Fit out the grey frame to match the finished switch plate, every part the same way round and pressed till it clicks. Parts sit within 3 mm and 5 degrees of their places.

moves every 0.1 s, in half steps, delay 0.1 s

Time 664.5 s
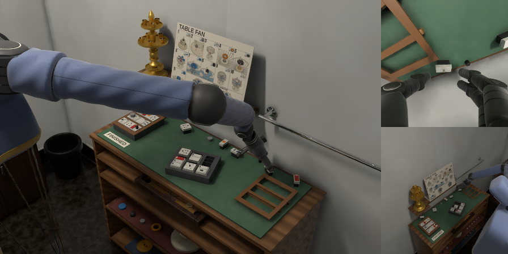C535 R578791605546584528468486594062t500457676i515541678m485541678e504653497

R515530509t500500501i500499500m500499500
R519534512t500505499i500496499m500496499
R513526510t500501500i500499500m500499500
R507512504t500507499i500495499m500494499
R500504500t500499500i500500501m500500501
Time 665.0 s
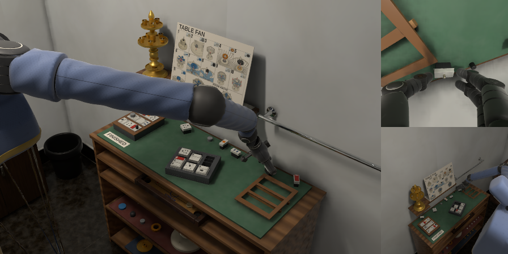C535 R583799608545585528468486594050t500463676i515536678m485536678e504659504

Rm500501500
hold
Ri500501500
Rt500503501i500495500m500495500
Rt500509501i500494500m500495500
Rt500504500m500495500
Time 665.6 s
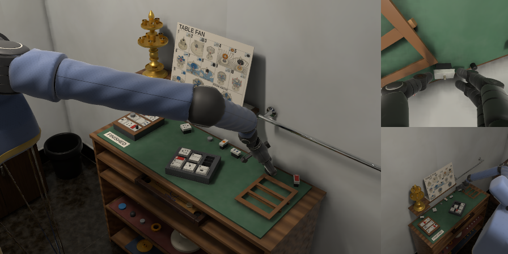C535 R583800608546584528468486594049t500463677i515534678m485535678e504659505

Rt500505500i500494500m500495500
Rt500500499i500499500m500495500
Rt500507498i500496498m500497499
Rt500512497i500492497m500495498
Rt500515496i500488497m500493498
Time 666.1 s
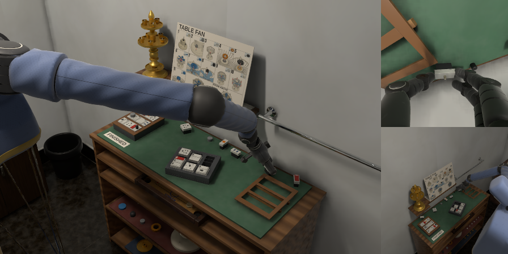C535 R583800608546584528468486594039t500468676i515532678m485528677e504659505

hold
Rt500512497i500485497m500495499
Rt500512497i500483496
hold
R497492501m500498500
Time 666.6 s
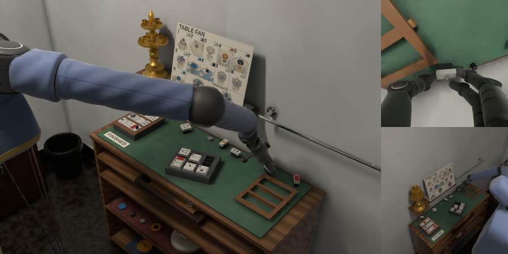C535 R583800608546584528468486594032t500472676i515533679m485521676e504659505

R497478501
R493460500e502482497
R474436505499492502500t500510497i500485497m500501500e503466483
R450420512496482502500t500509497i500486497e503456472
R422438520495468504500t500508498m500502501
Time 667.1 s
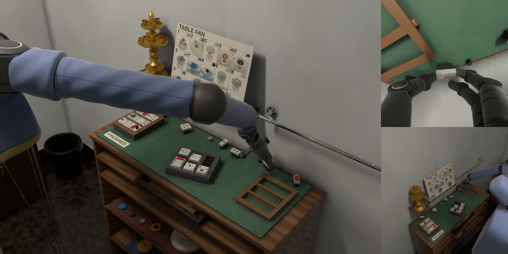C535 R581792608545585529466486593032t500472676i515533679m485519676e504654501

R396466527494456506500
R382488531497448505500i500484496m500501500
R381494532500444504500i500486497e498492485
R380498531501442503500t500508498i500488497m500501500e499490490
R380498531504444500500t500507498m500502500e499494490
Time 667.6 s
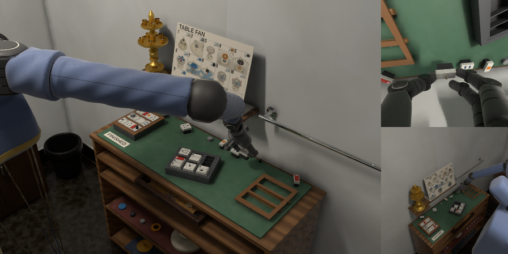C535 R551783617525587542428488569033t500471677i515533679m485521676e504646492

R386500528506452501500t500508498i500486497
R398496528507460500500m500501500
R414500525506472499500t500510497i500485496m500499500
R434504520503482499500t500511497i500485496m500498500
R456506518502490501500
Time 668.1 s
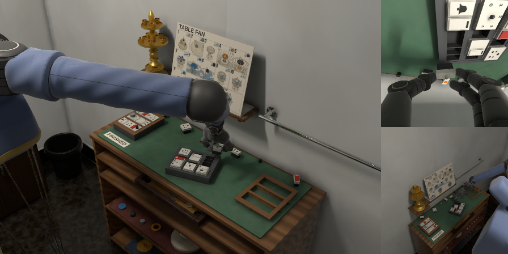C535 R524784624510585552409487539034t500471677i515533679m485522676e504647491

R477508514t500510497
R489506507t500509497i500487497m500501500
Rt500508497i500488497
R497498501t500507498i500489498m500502501
Ri500487497
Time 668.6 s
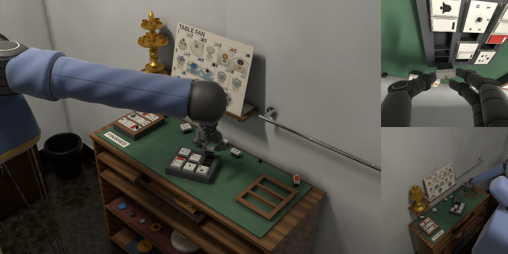C535 R520786626508585553408486536034t500471676i515533679m485522676e504648492

Rt500511497i500485496m500499500
Rm500498499
Ri500484496m500497499
Rt500510497i500486496m500499499
Ri500487497
Rt500509498m500501500
R497498498i500486497
R500508496499506502500i500485496e501502510
R503518495496510502500
R502522497i500487497
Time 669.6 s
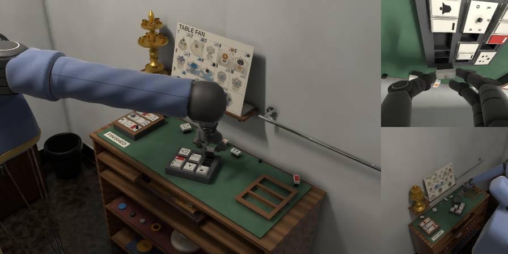C535 R520788626508585552409485539033t500471677i515532679m485521676e504649494

R499520497t500508498i500488498m500501501
R499514497
R498508499t500507498m500502501
R497502501t500506498i500489497
R497498501t500505499i500490498m500502501
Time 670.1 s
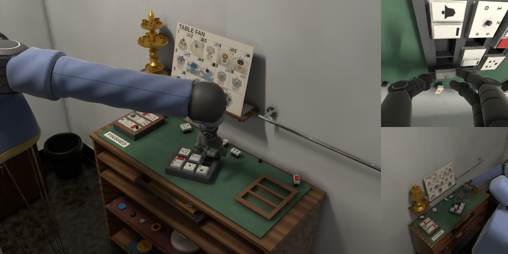C535 R521793626509586551410486540034t500471677i515533679m485523677e504651496

Rt500504499i500491498m500503501
Rm500502500
Rt500504499i500493499
Rt500501500i500498500m500499500
Rt500499500i500501500
